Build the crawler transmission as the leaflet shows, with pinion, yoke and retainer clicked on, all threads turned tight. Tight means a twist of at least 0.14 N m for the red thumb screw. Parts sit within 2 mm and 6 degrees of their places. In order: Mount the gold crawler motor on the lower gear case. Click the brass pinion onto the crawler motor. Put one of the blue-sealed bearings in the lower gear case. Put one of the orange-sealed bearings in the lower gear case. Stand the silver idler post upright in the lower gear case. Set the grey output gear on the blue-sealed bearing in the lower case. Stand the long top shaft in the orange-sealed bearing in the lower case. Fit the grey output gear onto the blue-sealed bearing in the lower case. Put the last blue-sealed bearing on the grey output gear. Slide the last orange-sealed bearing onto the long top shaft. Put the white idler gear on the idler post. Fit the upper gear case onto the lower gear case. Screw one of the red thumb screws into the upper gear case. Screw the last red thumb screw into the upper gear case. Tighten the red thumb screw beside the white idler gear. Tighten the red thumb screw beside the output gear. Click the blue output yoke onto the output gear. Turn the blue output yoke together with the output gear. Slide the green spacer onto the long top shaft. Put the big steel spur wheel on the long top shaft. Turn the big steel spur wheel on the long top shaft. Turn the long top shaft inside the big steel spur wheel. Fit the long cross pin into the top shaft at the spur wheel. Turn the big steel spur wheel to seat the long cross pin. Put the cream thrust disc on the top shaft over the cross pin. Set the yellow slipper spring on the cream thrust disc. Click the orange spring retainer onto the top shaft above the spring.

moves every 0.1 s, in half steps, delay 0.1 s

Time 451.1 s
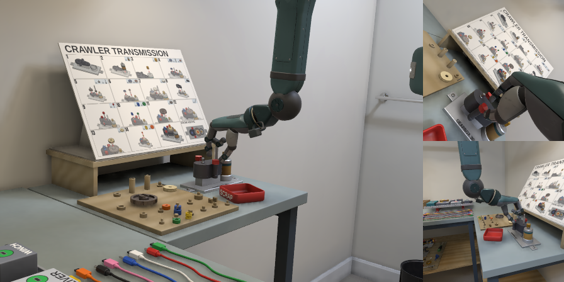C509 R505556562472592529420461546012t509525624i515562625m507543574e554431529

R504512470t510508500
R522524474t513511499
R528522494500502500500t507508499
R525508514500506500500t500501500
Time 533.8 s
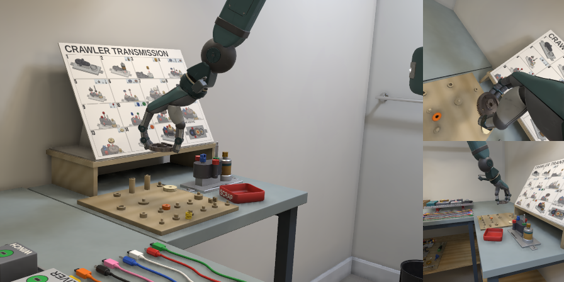C509 R478541529497600501406497534050t516512624i524577625m507577625e552413508

R557478590500520500500
R558492591500520500500
R561500592502520499500
R561506592502520499500
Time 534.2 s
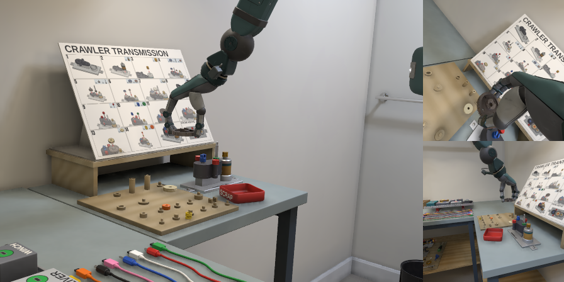C509 R490538547498600501412498547050t516512624i524577625m507577625e559410516

R560512590500520500500
R554520584500520500500
R547522575500518500500
R538522559500512500500
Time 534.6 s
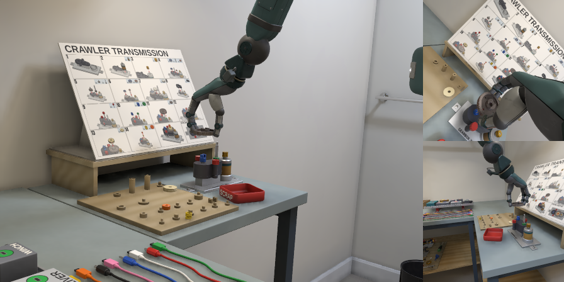C509 R501541564498600501420498559050t516512624i524577625m507577625e563412525

R530516543502508499500
R520510528500506500500
R512506518500504500500
hold
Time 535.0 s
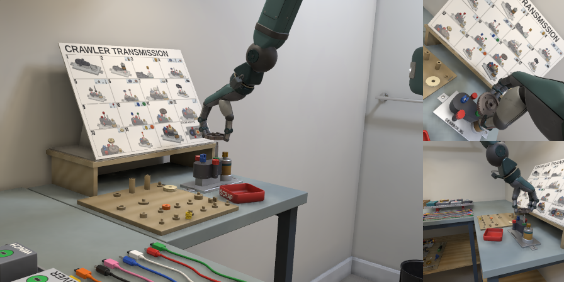C509 R506544572498600501423498564050t516512624i524577625m507577625e564414529

hold
hold
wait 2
R500506500
R502510499
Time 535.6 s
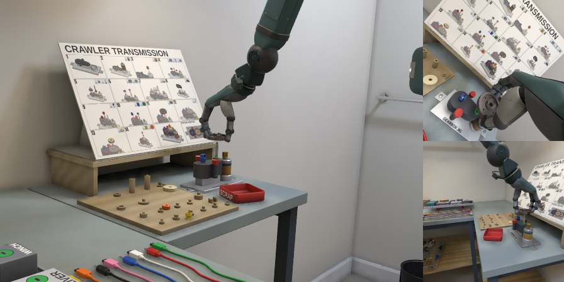C509 R507544572498600501423498564050t516512624i524577625m507577625e564415529

R502512499
R500510500
R500506500
hold
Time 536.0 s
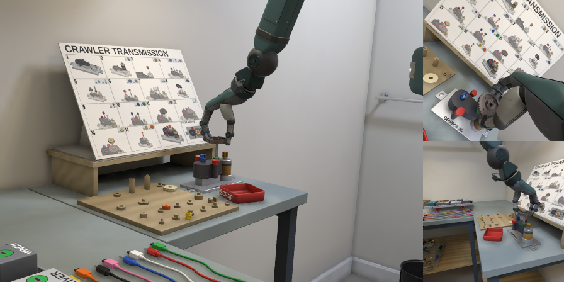C509 R507547572498600501423498564050t516512624i524577625m507577625e563416530

hold
R500514500
R500530500
R500540500
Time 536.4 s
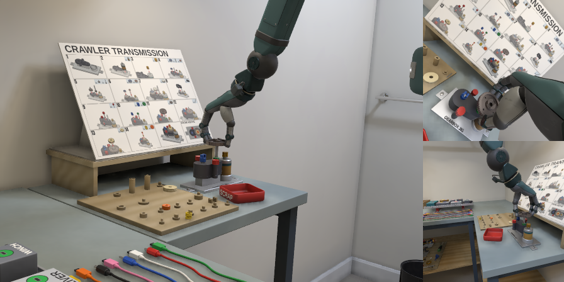C509 R507550572498600501423498564050t516512624i524577625m507577625e562419531

R500538500
R500528500
R500518500
hold
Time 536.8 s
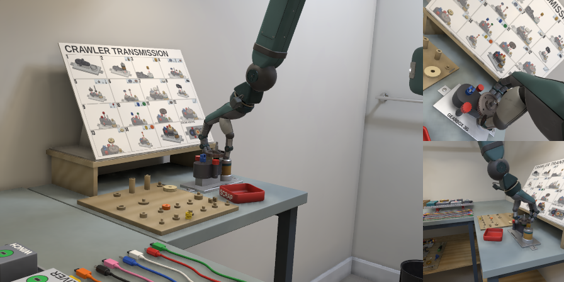C509 R507556572498600501423498564050t516512624i524577625m507577625e560424532

R500502500
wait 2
Rt500509499i500495499m500495499
Rt500501500i500499500m500499500
Rt500498500i500502500m500502500
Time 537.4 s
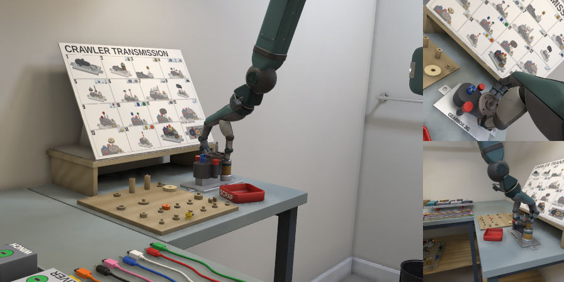C509 R507557572498600501423498564052t516510624i524577625m507577625e560424533

Rt500496500i500505500m500504500
Rt500494500i500510500m500510500
hold
Rt500499500i500505500m500505500
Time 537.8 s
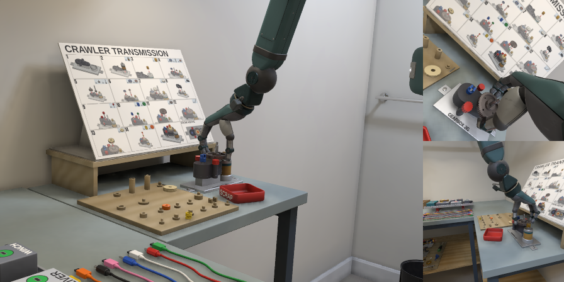C509 R507556572498600501423498564066t515505624i524586625m507586625e560424533

Ri500501500
Rt500502500
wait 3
R501490502
R500474500
R500464500
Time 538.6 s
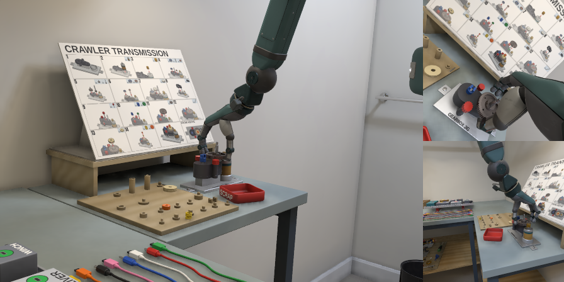C509 R507555573498600501423498564066t515506624i524587625m507587625e561422532

R502462499
R502470499
R500484500
hold
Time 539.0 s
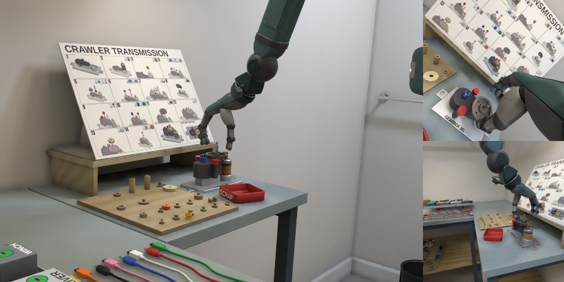C509 R507548572498600502423498564066t515506624i524587625m507587625e563418530

hold
hold
Ri500501500m499499500
Rt500496501i498506501m499487496
Rt500489500i495512500m498466480
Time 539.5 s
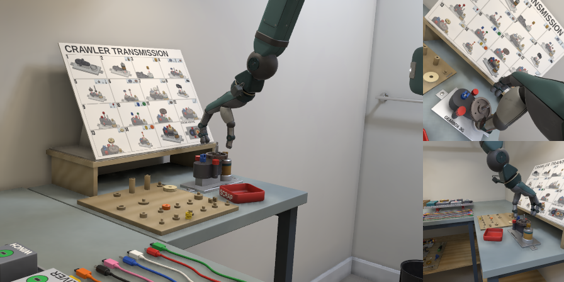C509 R507548572498600501423498564066t515505625i524589626m506584625e563418530

Rt500484499i494515498m499461461
Rt500486498i494512497m501472459
Ri496507498
hold
